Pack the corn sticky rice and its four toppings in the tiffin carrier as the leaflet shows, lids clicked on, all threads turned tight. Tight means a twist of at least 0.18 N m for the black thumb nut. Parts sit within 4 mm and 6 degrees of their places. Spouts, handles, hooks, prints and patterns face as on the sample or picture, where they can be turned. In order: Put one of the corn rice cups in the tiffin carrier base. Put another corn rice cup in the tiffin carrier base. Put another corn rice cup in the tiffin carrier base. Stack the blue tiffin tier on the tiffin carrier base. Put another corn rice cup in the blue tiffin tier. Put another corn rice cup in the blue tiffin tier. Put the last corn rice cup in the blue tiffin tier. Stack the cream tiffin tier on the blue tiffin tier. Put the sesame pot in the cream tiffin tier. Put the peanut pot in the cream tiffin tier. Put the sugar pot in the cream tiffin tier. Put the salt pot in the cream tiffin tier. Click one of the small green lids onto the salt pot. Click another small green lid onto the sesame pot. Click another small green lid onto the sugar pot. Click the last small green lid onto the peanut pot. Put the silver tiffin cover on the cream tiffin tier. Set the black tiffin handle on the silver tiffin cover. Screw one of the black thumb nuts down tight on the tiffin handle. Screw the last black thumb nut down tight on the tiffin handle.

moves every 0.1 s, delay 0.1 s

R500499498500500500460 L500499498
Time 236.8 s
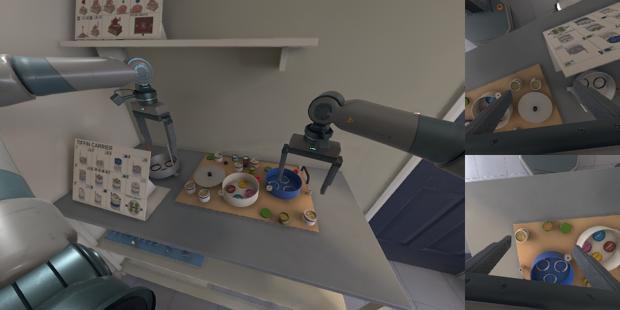C535 R558599346500600500411500546128e619542287 L429582380500600500411500546128e370516318 E527534

R503500496500501500460 L498498495
R508502491500503500460 L496497491
R518506482500506500476 L489496481
R528511471500510500500 L482494469
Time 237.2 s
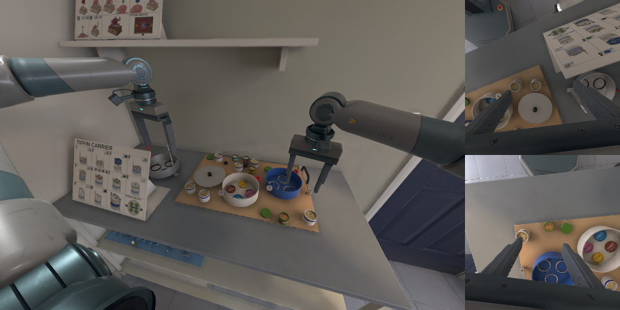C535 R559599344500600500412500548067e620542286 L428582379500600500411500546128e369517318 E527534

R536515463500512500500 L476493459e469546482
R539516460500513500500 L474492455e469561485
R537516461500513500500 L474494456
R528512471500510500500 L480496467
